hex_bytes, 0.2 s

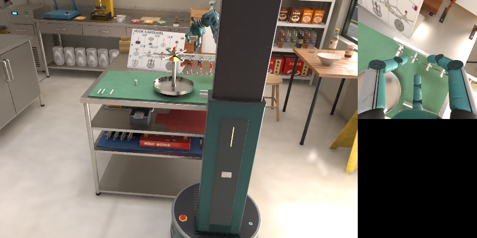R 122 486 1904, -10 86 49, 99 16 -7, 52, tips 0 -34 152, 30 17 153, -30 17 152. Base. Camera 1558, 2 49 87, 100 -4 0

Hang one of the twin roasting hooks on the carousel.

7E3810835800800800A6D800800800800800800800800800800800800
